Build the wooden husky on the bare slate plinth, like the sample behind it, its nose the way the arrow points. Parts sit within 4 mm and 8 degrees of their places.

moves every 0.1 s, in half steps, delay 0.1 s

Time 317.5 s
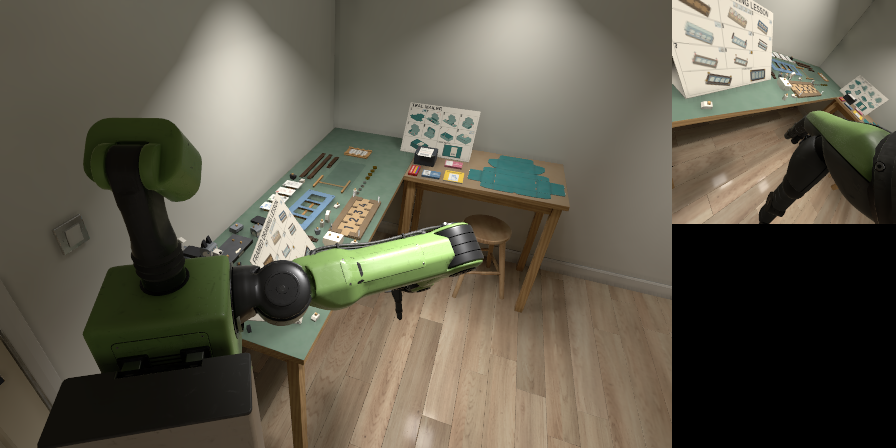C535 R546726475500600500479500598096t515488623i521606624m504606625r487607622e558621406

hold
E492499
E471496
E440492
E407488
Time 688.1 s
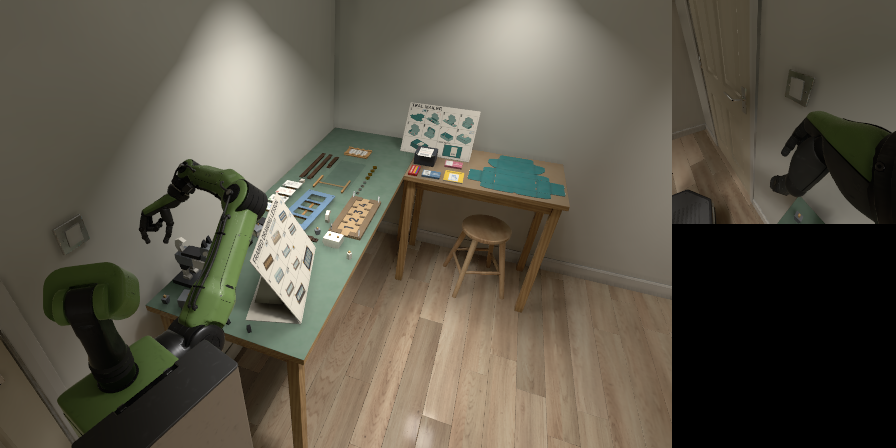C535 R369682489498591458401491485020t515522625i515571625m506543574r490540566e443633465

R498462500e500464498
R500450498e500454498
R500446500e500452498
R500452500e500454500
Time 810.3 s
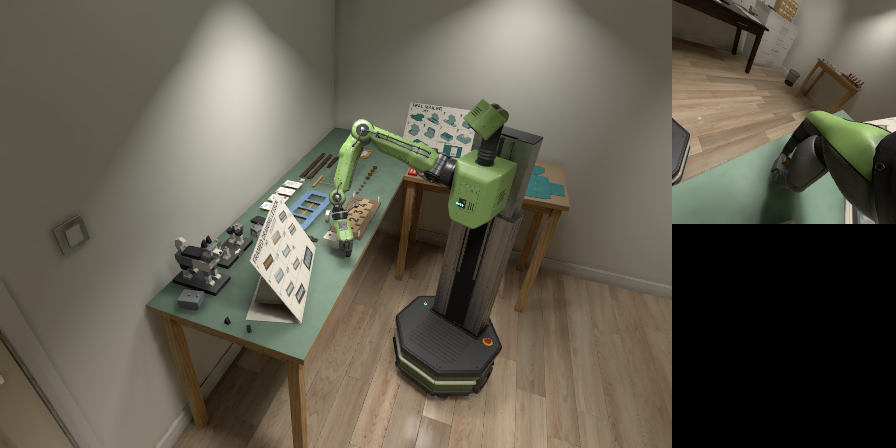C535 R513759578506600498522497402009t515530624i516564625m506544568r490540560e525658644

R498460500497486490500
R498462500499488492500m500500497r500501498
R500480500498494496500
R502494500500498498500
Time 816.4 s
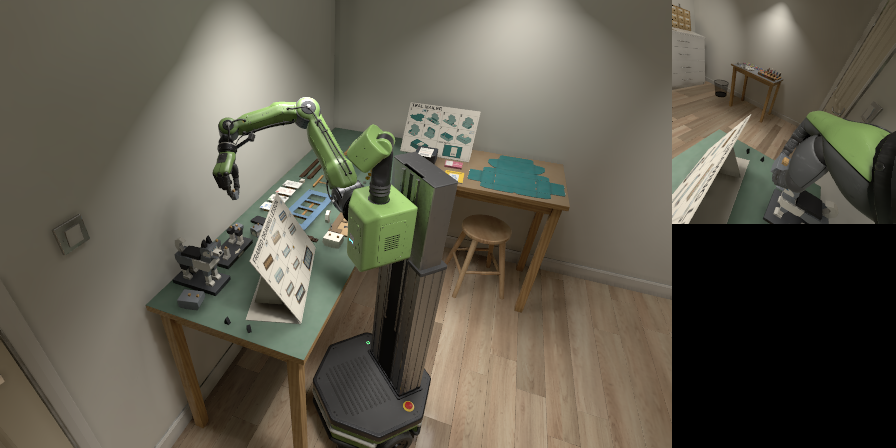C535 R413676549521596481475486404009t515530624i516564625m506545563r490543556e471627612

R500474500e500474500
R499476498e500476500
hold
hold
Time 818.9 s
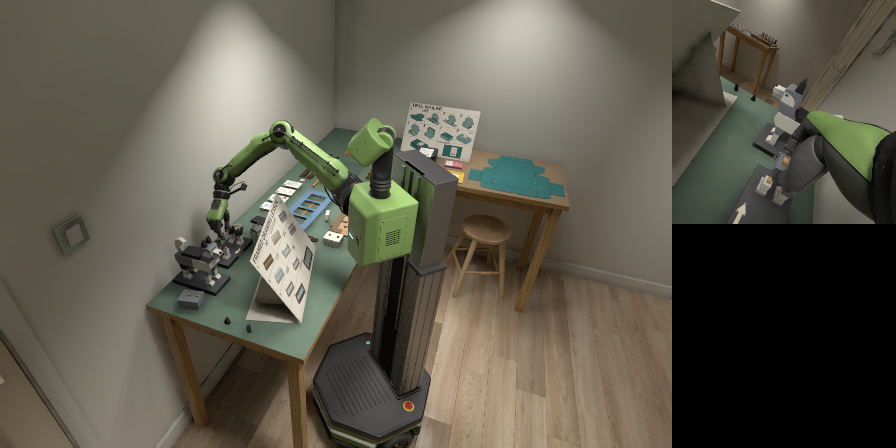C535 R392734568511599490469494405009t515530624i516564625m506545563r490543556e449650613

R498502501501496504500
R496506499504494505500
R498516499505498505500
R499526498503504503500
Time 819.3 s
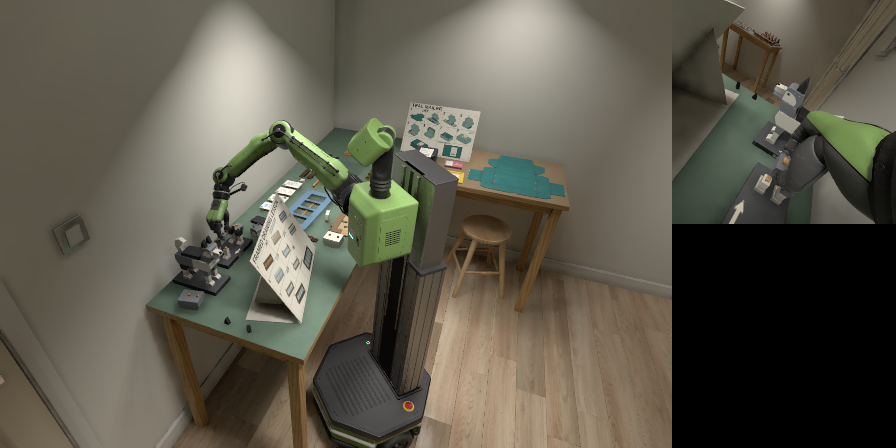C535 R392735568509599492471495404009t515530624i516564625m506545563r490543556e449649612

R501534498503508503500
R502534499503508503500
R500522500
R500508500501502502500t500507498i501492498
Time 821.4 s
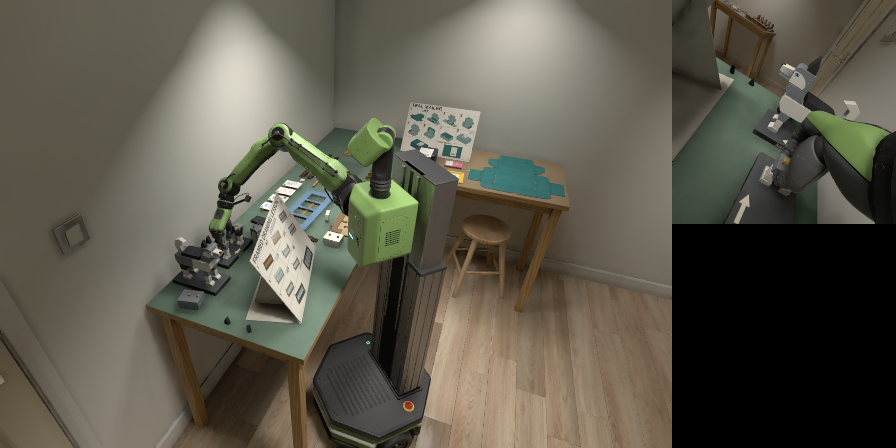C535 R392745568505600495464497407009t515530624i516564625m506545563r490543556e448652613

hold
R500502500500502500500
R499506498
R499506498502502499500
R500504500
R500502500
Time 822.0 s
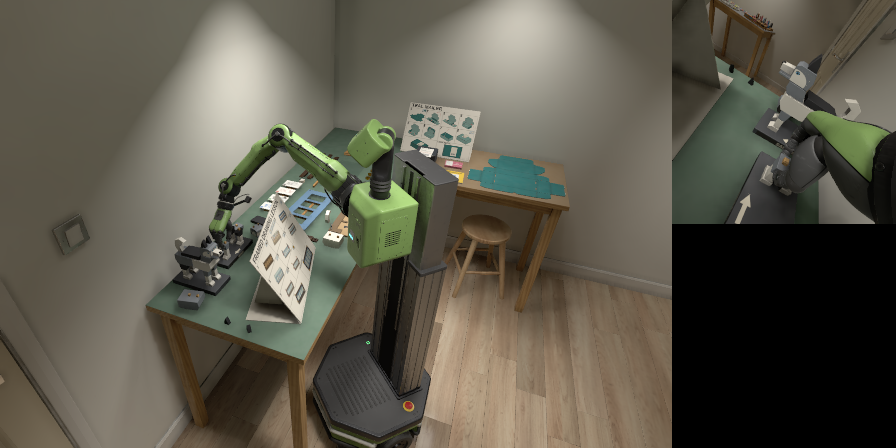C535 R392746567505600495463497407009t515530624i516564625m506545563r490543556e448653613

hold
hold
Rt501505499i501494499
Rt500502500i500498500
Rt500499500i500501500
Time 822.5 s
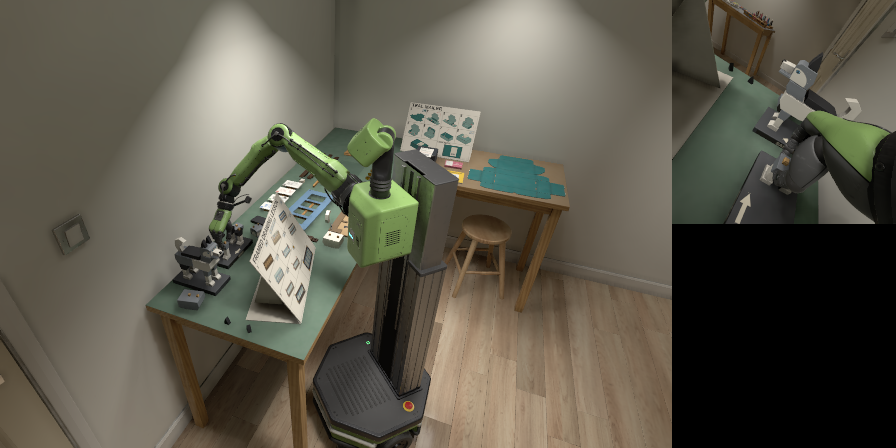C535 R392746567505600496463498407009t515530624i516564625m506545563r490543556e448652612

Rt500498500i500502500
Rt500497500i500503500
Rt500496500i500504500
Rt500494500i500505500m500499505r500498504
Rm500498507r500499505
Rm500499509r500500506
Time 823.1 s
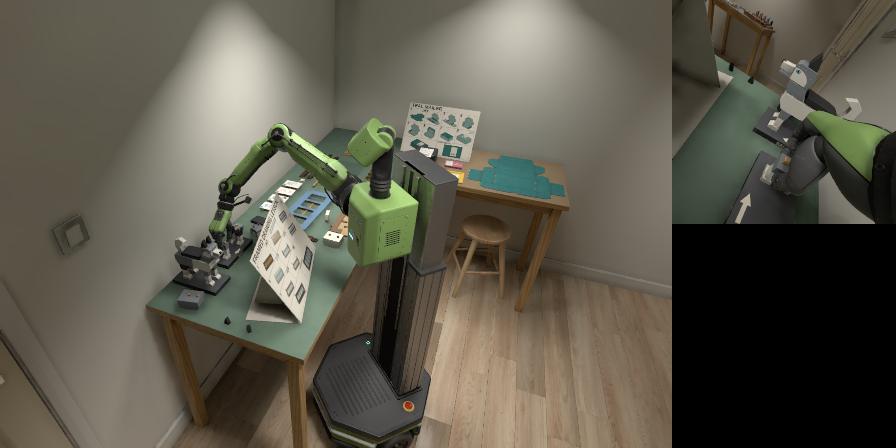C535 R392746568505600496463498407018t514524624i516570626m507544565r490542557e448652612

Rm500500506r500499506
Rm500501504r500499505
R500492500498498501500i499500500r500498504
R498482501498496499500
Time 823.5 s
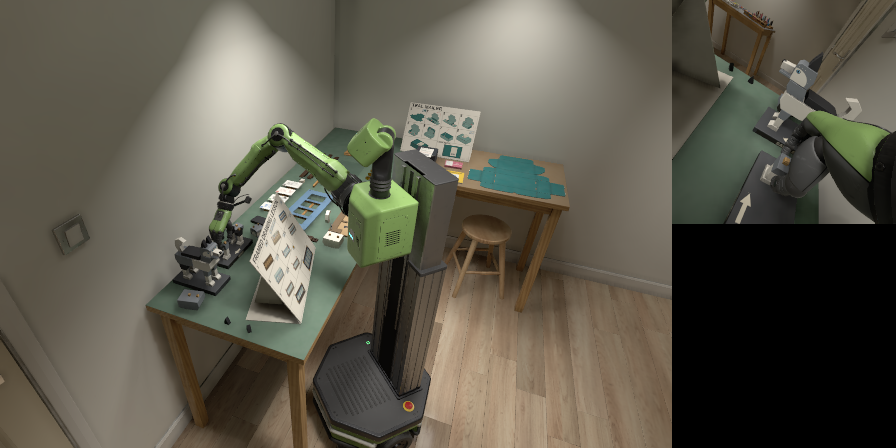C535 R392746568505600496463498407020t514522624i516572626m507543573r490541565e448652613

R498472501497494497500m500500501
R500466500496492495500
R500464500496490495500
R500466500497492497500
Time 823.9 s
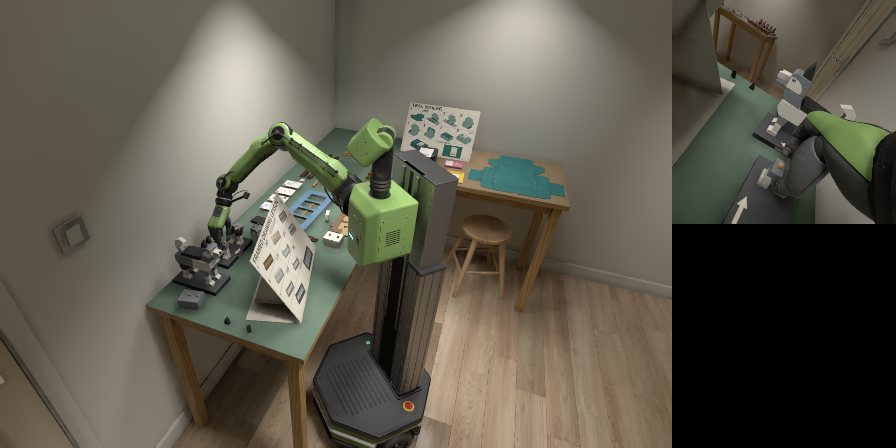C535 R392741568507600494467496406020t514522624i515572626m507543574r490540566e448651612

R500478500
hold
R500498500500500500500
R502500499
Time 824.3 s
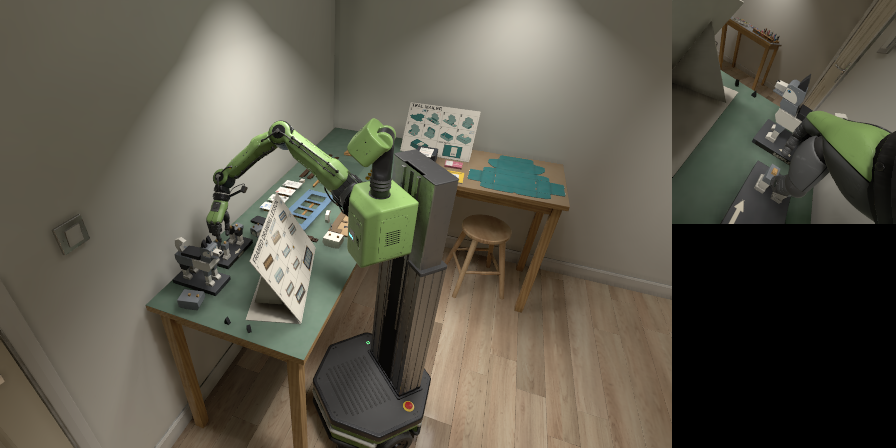C535 R391736568509599492470495405020t514522624i515572626m507543574r490540566e449650612

hold
Rt500496501i501505501m499500504
R500500500500500500500t500486502i502515502m499504522
Rt500474500i505526500m498527543
Rt501471498i505524498m499551545
Rt501478497i506519497m500553528
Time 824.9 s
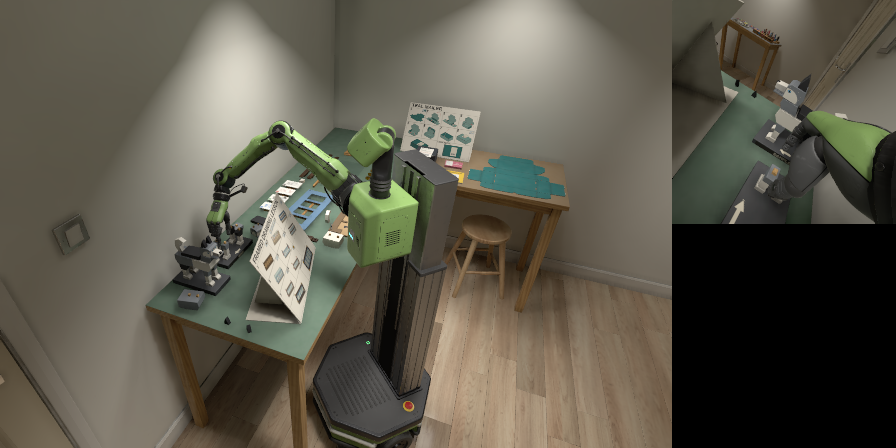C535 R392736568509599492470495405054t514504626i518592627m504555608r490540566e449650612

Ri505510498m502539509
Rm502519500
hold
R500496500t500504501i500496501m501496499
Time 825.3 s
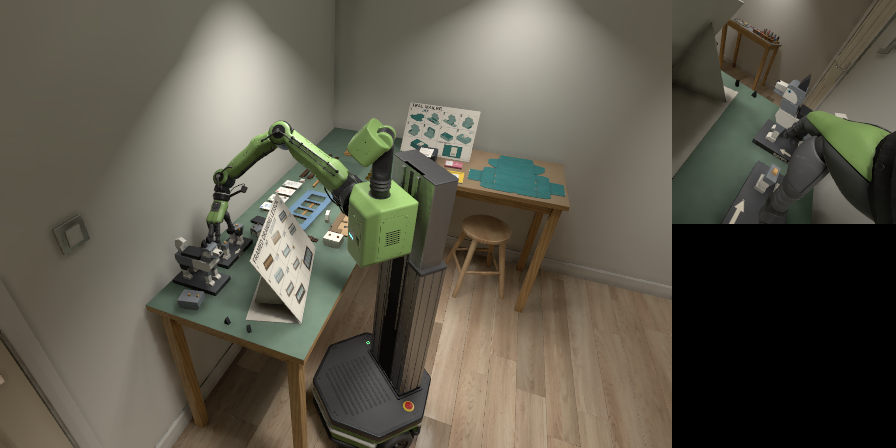C535 R392736568509599492470495405096t515488623i524606624m506603626r490540566e449650612

R500482500498498499500t500512501i500488501m500488500
R500466500497496497500t500513501i500488501m500487500
R500460500495496495500t500513500i500489500m500487500
R500462500496498495500t500505500i500496500m500495500
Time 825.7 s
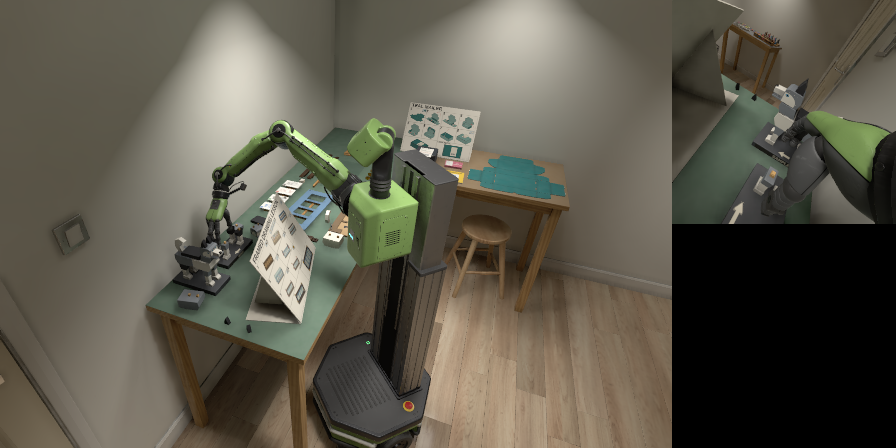C535 R392733568510599491472494404082t515498624i524595626m506595625r490540566e449649612

R500476500t500506500i500496500m500495500
R500490500i500496500
hold
R500500500500500500500t500504500i500499500m500498500
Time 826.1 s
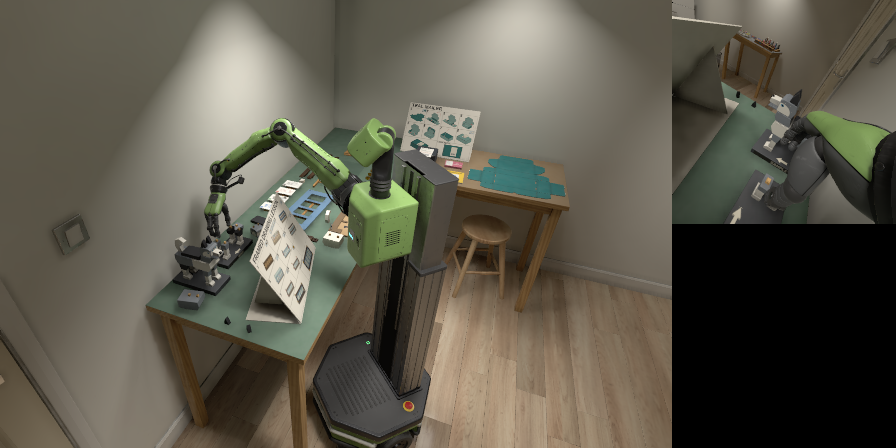C535 R391727568513599489472493404066t515506624i524588626m506587625r490540566e450647612

Rt500509500i500498500m500496500r500501498
R502500499t499500500i500499500m500499500r500501500
R502496499m500501500
R500482500r500500501e501484502
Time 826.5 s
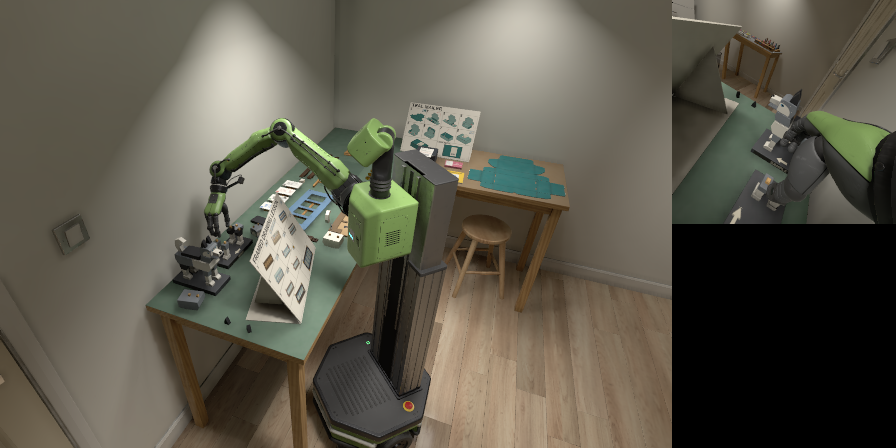C535 R391727568513599489472493404058t515512624i524586626m506584625r490541565e450647612

R500464500t500498500e501466502
R502452499e501454502
R504448499e501454502
R502450499500500500500e500454500
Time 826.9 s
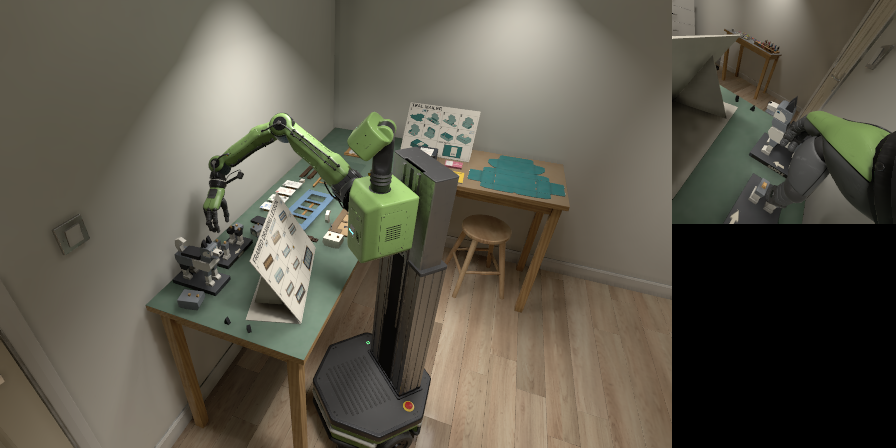C535 R391721568513599489473493404063t515508624i524586626m506586625r490541566e450641612

R500460500e500458500
R500478500e498472501
hold
R500500500
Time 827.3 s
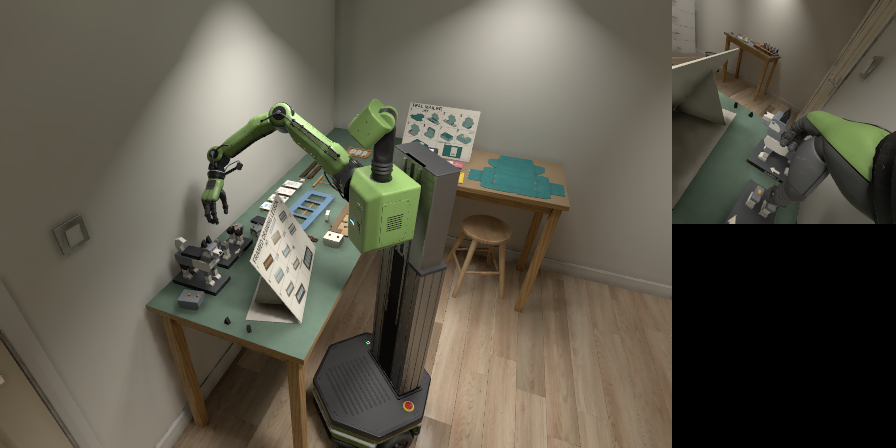C535 R392712568513599489473493404064t515508624i524586626m506586625r490541566e450632612

hold
hold
hold
B499500494
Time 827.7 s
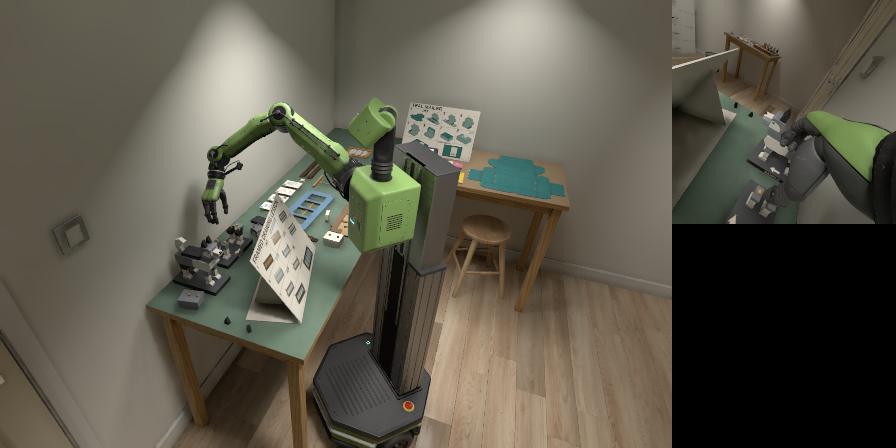C535 R392712568513599489472493404064t515508624i524586626m506586625r490541566e450632612

B496500480
B493500462
B491500450
R504498505 B490500447
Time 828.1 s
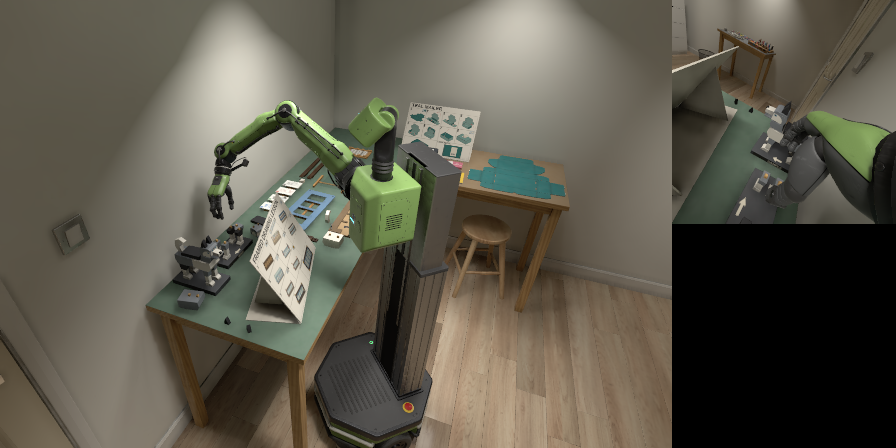C535 R396712579512599488466493406064t515508624i524586626m506586625r490541566e456632617

B492500455
B495500472
R497500495
R497500493
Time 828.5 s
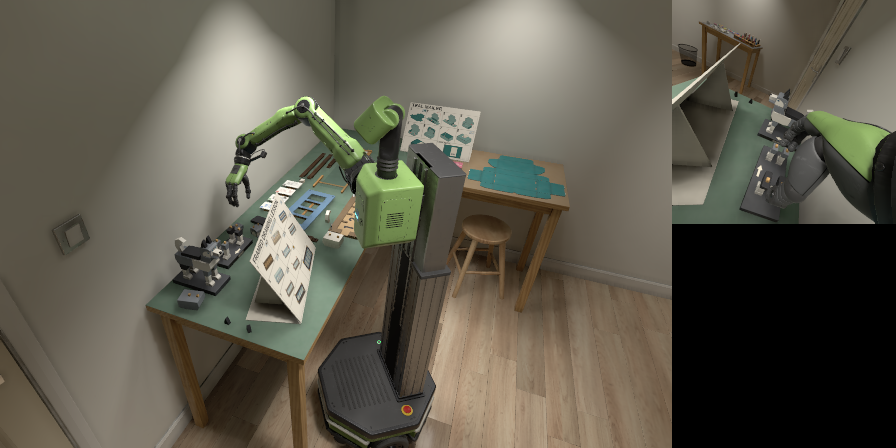C535 R406712598510599487455493411064t515508624i524586626m506586625r490541566e471633630

hold
hold
hold
hold
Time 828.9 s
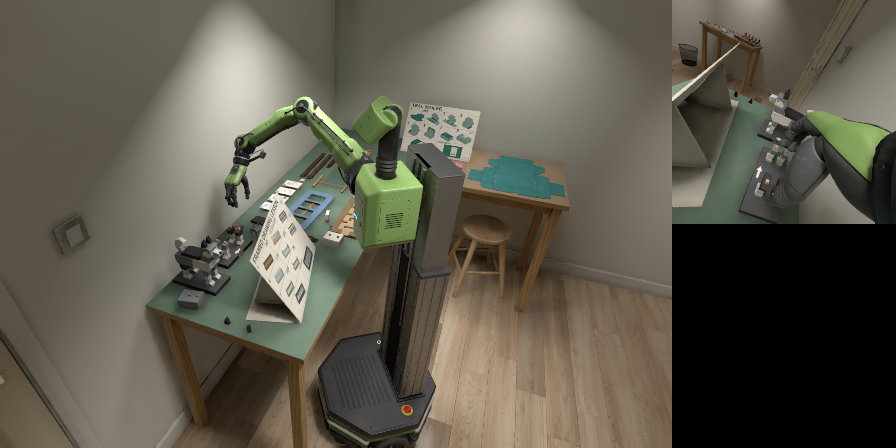C535 R405712596511599487456493411064t515508624i524586626m506586625r490541566e471632629

hold
R485502516503502505500
R471502536508504512500
R458502556512506516500
